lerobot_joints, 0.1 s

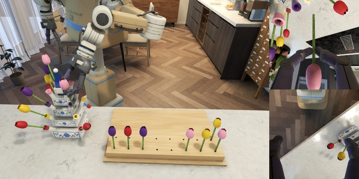R joints 116 -16 -90 87 -84 25 104, 282 37 340, 0 0 -100, 0 100 0, 126, tips 0 -74 146, 0 74 147. L joints 63 79 -50 117 -72 -20 43, 448 454 313, 62 0 -78, -16 98 -13, 1, tips 0 9 146, 0 -9 147. Torso joints 743. Base. Camera 678 1019 714, -59 -57 -57, -69 73 0
{"right_j1.pos": 116.2, "right_j2.pos": -15.9, "right_j3.pos": -89.8, "right_j4.pos": 87.0, "right_j5.pos": -84.0, "right_j6.pos": 25.5, "right_j7.pos": 104.3, "right_grip.pos": 100, "right_thumb_x.pos": 0.0, "right_thumb_y.pos": -74.4, "right_thumb_z.pos": 146.1, "right_index_x.pos": 0.0, "right_index_y.pos": 73.6, "right_index_z.pos": 146.7, "left_j1.pos": 63.1, "left_j2.pos": 79.2, "left_j3.pos": -49.6, "left_j4.pos": 117.4, "left_j5.pos": -72.3, "left_j6.pos": -20.1, "left_j7.pos": 42.8, "left_grip.pos": 1, "left_thumb_x.pos": 0.0, "left_thumb_y.pos": 8.6, "left_thumb_z.pos": 146.1, "left_index_x.pos": 0.0, "left_index_y.pos": -9.2, "left_index_z.pos": 146.5, "t1.pos": 742.8, "forward.pos": 0.0, "left.pos": 0.0, "turn_left.pos": 0.0}

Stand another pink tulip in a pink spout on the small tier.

{"right_j1.pos": 116.0, "right_j2.pos": -15.8, "right_j3.pos": -89.8, "right_j4.pos": 87.2, "right_j5.pos": -83.9, "right_j6.pos": 25.3, "right_j7.pos": 104.4, "right_grip.pos": 100, "right_thumb_x.pos": 0.0, "right_thumb_y.pos": -74.4, "right_thumb_z.pos": 146.1, "right_index_x.pos": 0.0, "right_index_y.pos": 73.6, "right_index_z.pos": 146.8, "left_j1.pos": 73.7, "left_j2.pos": 70.3, "left_j3.pos": -51.8, "left_j4.pos": 109.1, "left_j5.pos": -80.1, "left_j6.pos": -14.4, "left_j7.pos": 35.2, "left_grip.pos": 0, "left_thumb_x.pos": 0.0, "left_thumb_y.pos": 5.3, "left_thumb_z.pos": 144.8, "left_index_x.pos": 0.0, "left_index_y.pos": -3.3, "left_index_z.pos": 144.0, "t1.pos": 744.3, "forward.pos": -0.1, "left.pos": 0.0, "turn_left.pos": 0.0}
